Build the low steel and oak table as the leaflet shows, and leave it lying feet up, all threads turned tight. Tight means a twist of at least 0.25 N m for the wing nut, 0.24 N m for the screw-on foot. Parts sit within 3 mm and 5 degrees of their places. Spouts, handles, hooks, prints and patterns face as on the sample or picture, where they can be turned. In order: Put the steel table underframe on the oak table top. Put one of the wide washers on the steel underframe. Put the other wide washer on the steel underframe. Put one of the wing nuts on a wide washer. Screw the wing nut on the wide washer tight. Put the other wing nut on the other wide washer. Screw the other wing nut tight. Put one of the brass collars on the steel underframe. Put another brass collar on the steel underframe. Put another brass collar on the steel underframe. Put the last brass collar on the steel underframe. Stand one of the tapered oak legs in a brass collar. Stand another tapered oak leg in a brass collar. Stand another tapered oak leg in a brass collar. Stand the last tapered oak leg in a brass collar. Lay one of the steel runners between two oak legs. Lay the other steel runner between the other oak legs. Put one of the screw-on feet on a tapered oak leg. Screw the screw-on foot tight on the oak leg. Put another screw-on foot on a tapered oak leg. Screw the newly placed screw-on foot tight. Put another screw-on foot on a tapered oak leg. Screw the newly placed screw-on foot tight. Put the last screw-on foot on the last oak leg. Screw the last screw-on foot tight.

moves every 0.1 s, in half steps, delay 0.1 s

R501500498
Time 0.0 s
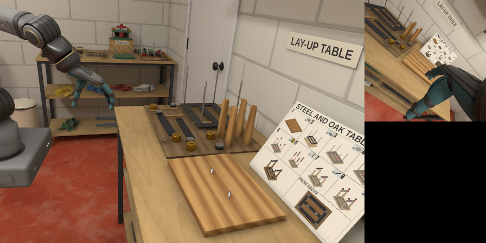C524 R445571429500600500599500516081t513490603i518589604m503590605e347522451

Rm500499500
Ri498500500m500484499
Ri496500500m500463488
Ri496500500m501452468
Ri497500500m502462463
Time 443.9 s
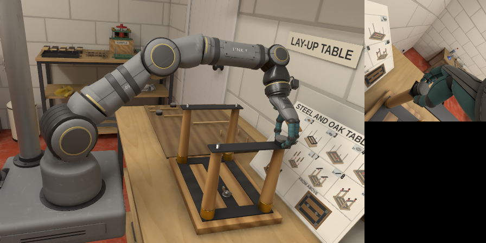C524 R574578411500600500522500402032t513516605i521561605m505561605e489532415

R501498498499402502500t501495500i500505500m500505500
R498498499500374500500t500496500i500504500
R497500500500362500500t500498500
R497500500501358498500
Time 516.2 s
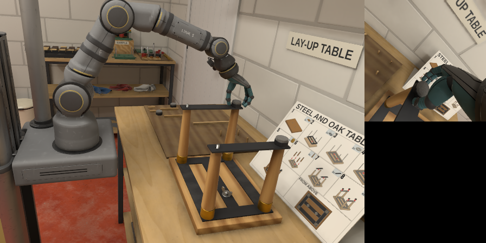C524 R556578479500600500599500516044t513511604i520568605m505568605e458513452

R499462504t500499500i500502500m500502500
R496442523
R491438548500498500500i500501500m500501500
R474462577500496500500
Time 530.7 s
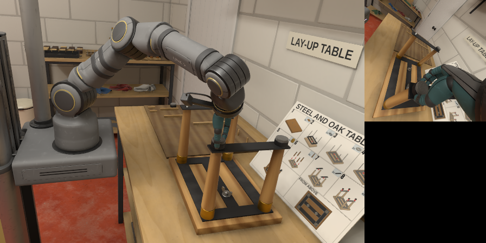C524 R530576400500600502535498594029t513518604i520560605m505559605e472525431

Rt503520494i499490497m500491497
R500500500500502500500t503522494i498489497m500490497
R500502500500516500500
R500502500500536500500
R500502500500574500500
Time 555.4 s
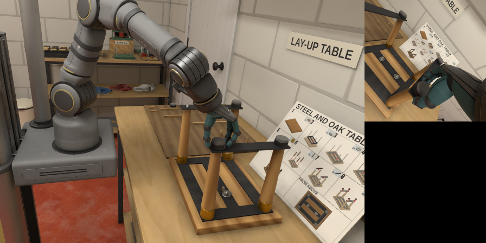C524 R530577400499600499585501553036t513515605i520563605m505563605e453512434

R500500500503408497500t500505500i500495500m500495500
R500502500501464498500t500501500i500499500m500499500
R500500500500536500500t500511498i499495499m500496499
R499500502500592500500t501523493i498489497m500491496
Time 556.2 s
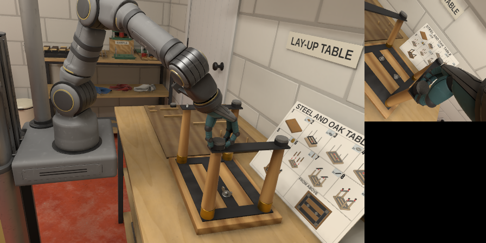C524 R530578400498600500598502519027t512520604i520560605m504559604e446508438

R499500502500620497500t504525491m500488496
R502500501500612497500t504521493i498487497m501489496
R502500501500604497500t504517495i499489498m500491497
R503500503498606499500t503514496i499490498m500492498
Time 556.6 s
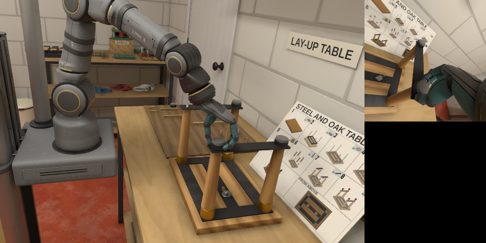C524 R530578400499600501591502458028t513520604i520560605m505560605e439506442

R503500503497610497500t502513497i499491498m500493498
R504500501496620499500t502512497i498490498
R503500500496632499500t503514497m500492498
R503498500496642499500t503517496i498489498m500491498e598534548
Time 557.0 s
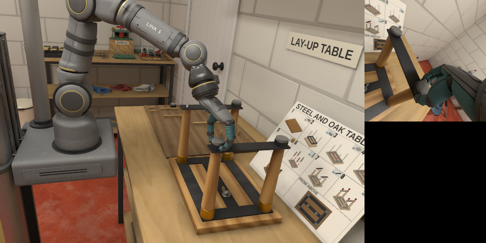C524 R530578400499600502550502413028t513519604i520560605m505560605e444507445

R503498500496648499500t503520494i499488497m500490497
R503498500496650502500t503521494
R502500501496650502500t503521494m500492497
R502500501499636502500t502514497i499493498m500495498
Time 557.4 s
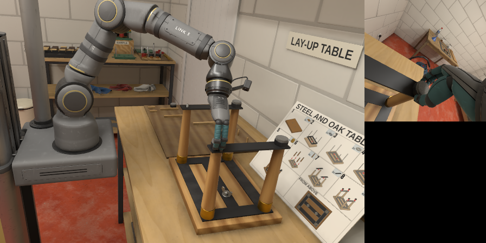C524 R530577400500600501473501404028t512518604i521559605m505558605e462516452

R502500501499594502500t501503500i499499500m500499500
R503500500499548502500t501499500i500501500m500501500
R502500501499508502500t501499500i500502500m500501500
R503500500500476500500t501498500i500502500m500502500
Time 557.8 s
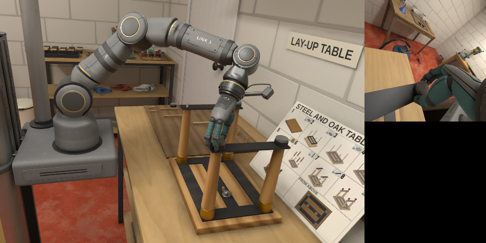C524 R530578400500600500438500421032t511516605i520561605m505560605e472523452

R501500498500434500500t501498500i500503500m500502500
R501500498500396500500t501495500i500505500m500505500
R500498500500370500500t501497500m500505500
R499500502500358500500
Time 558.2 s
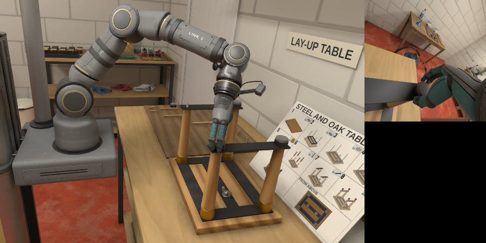C524 R530578400500600500478500402039t513513605i521565605m505565605e461515452

R500500503500354500500m500501500
R500500503500358500500
R500500503498366499500
R500500503500376497500
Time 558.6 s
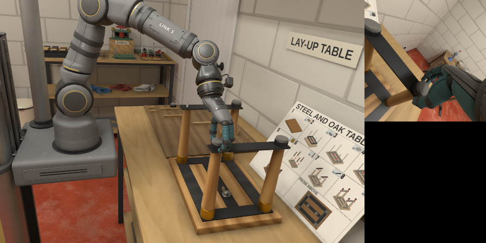C524 R530578400499600501552501415041t513512605i521566605m505566605e444508446

R502498501500386497500
R501498498498392499500
R501496496498396499500
R501498496498392499500
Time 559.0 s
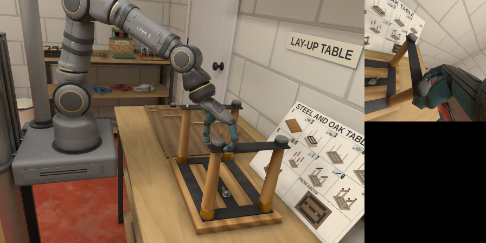C524 R529578401498600501591502459041t513512605i521566605m505566605e439507442

R504496498500384497500
R506496500501374496500
R507496501501366496500
R507496501502358494500t500505500i499495500
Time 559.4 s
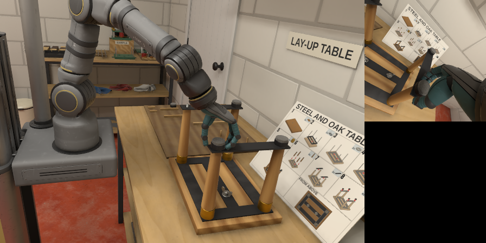C524 R529578400498600500598502521041t513512605i521566605m505566605e447509438

R506498500501354496500
R503500500503372497500t500505500i500495500
R500502500503414497500t500505500i500495500
Ri500498500m500498500
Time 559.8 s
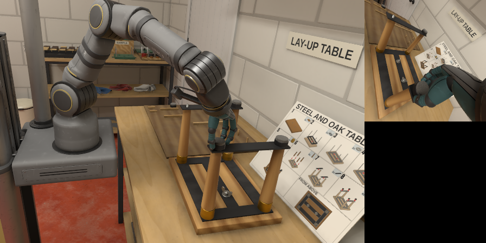C524 R530578400500600499561501579034t514516605i520561605m505566605e460517430

R499500502t500516496i499493498m500492498
Rt501527491i499488496m500487496
Rt502531488i498485495m500486495
Rt503531488i498483495m500487496
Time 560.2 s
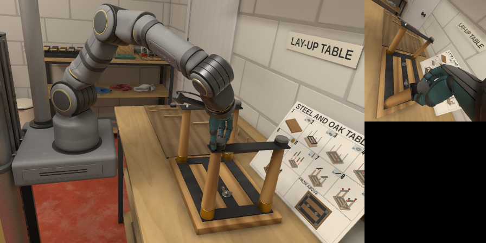C524 R530578400501600500555500583028t513520604i520560605m505560604e462518429

hold
R503498503499502502500
R503498503499524502500t503528490i499484496m499489497
R503498503499566502500t502525491i499487497m499491497
R502498504500608500500t502522493i499489498m499493498
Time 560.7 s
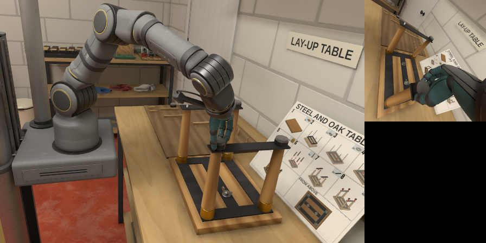C524 R530578400500600500564500577028t513520604i521560605m505560604e460516430

R500500503500636500500t502519494i498490498m500494498
R500500503500644500500t502516496i498491499m500496499
R502500501500638500500t502515496i498492498
R502500501500630500500t502514497i499492498m500496499
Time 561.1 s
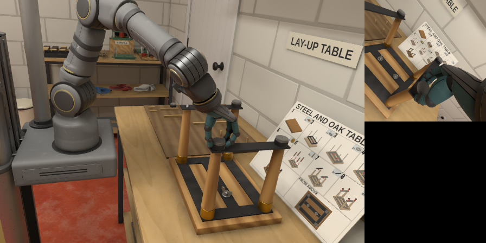C524 R530578400498600500599502516029t513519604i520560605m505561604e446508439

R502500501500620497500t503515496i499491498
R502500501498612496500t503519495i499489497m500493498
R502500501498606496500t503524492i498486496m500490497
R503500500498608496500t504526491i498485496m500489497
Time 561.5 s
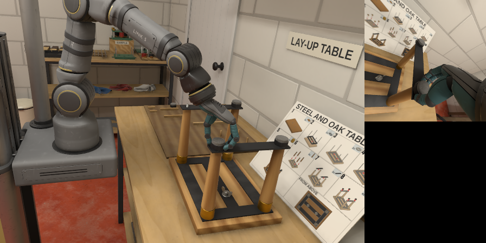C524 R530578400498600501589502455028t513520604i520561605m505561604e439507442

R503498500498614496500i498484496
R504498498497626497500
R504498498496638499500m499489497
R504498498496646499500t504524492i498485496m499490497
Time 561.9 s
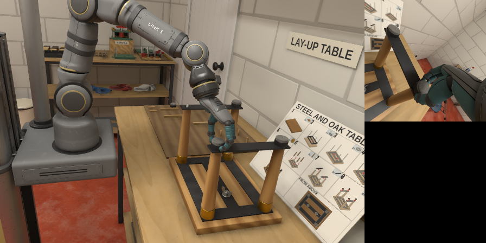C524 R530578400499600502545502411028t513520604i520560605m506560604e445508446

R503498500496650499500t503523493i498487497m499492498
R501498498496650499500t503521494i498489498m500494498
R501500498497652500500t503518495i498490498m500495499
R501500498497626500500t502510498i499495499m500497499
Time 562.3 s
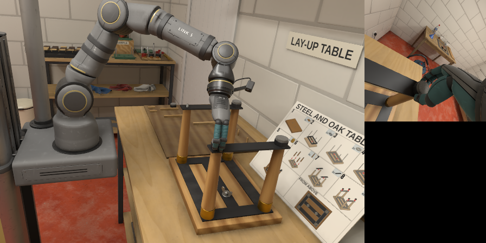C524 R530578400500600501467501406028t513519605i520560605m505560604e464517452

Rt500501500i501500500m500499500
R500500500500534500500t500499500i501501500m500501500
R500500500500500500500t501499500i500502500m500501500
R500500500500464500500t501499500i500502500m500502500
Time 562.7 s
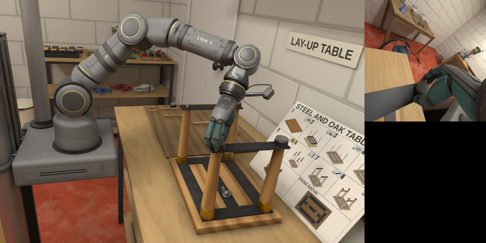C524 R530578400500600500439500421032t512517605i521561606m505561605e472523452

R500500500500422500500t501498500i500503500m500503500
R500498500500386500500t500494500i500504500m500506500
R500498500500366500500
R499500502500356500500t500497500m500502501
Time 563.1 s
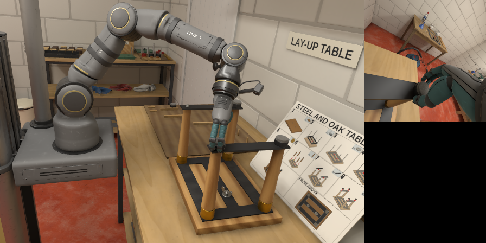C524 R530578400500600500484500401041t513512605i520565606m505566605e459514452

R500502503500354500500
R502500504500360500500t500501500m500499500
R500500503500370497500
R502498501500380497500
